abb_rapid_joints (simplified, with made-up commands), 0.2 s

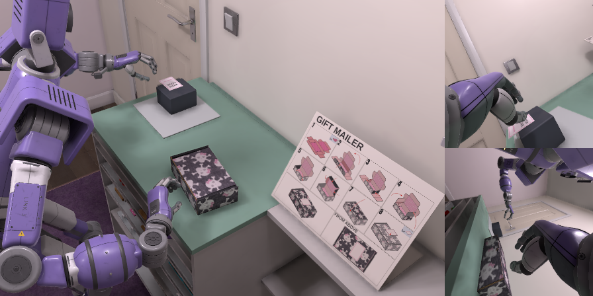R joints -13 47 24 114 141 -61 -135, 347 -249 915, 68 53 -51, -17 79 59, 29, tips 15 25 124, 21 68 126, 4 69 125, -13 69 122. L joints -28 55 34 132 -5 -12 72, 430 346 962, 67 -17 -73, -74 -1 -67, 24, tips 15 -29 124, 21 -66 125, 4 -70 125, -13 -67 122. Torso joints 424. Base. Camera 152 -1115 1817, 28 72 -64, 93 -36 1
T_ROB_R: MoveAbsJ [-12.7,47.1,23.7,113.8,141.2,-61.0,-134.9], v10, fine, tool0;
T_ROB_R: g_MoveTo 29.1;
T_ROB_R: Set_thumb [15.0,24.7,124.3];
T_ROB_R: Set_index [21.0,68.5,125.8];
T_ROB_R: Set_middle [3.9,69.0,125.1];
T_ROB_R: Set_ring [-12.6,69.4,121.7];
T_ROB_L: MoveAbsJ [-27.9,55.0,33.9,132.1,-4.7,-12.0,72.3], v10, fine, tool0;
T_ROB_L: g_MoveTo 23.7;
T_ROB_L: Set_thumb [15.0,-29.0,124.0];
T_ROB_L: Set_index [21.1,-65.5,124.9];
T_ROB_L: Set_middle [4.1,-70.0,125.2];
T_ROB_L: Set_ring [-12.6,-67.5,121.8];
Set_torso [423.6];
Set_base [0.0,0.0,0.0];

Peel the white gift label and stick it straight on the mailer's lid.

T_ROB_R: MoveAbsJ [-12.7,47.1,23.7,113.8,141.2,-60.9,-134.9], v10, fine, tool0;
T_ROB_R: g_MoveTo 28.7;
T_ROB_R: Set_thumb [15.0,24.6,123.8];
T_ROB_R: Set_index [21.0,68.6,125.8];
T_ROB_R: Set_middle [3.9,68.5,125.1];
T_ROB_R: Set_ring [-12.6,68.8,121.6];
T_ROB_L: MoveAbsJ [-26.3,49.0,35.1,130.9,-9.0,-14.9,68.5], v300, fine, tool0;
T_ROB_L: g_MoveTo 24.9;
T_ROB_L: Set_thumb [14.9,-26.8,124.5];
T_ROB_L: Set_index [21.1,-66.5,125.1];
T_ROB_L: Set_middle [4.1,-66.4,125.2];
T_ROB_L: Set_ring [-12.6,-67.8,121.9];
Set_base [-0.1,-0.2,0.0];
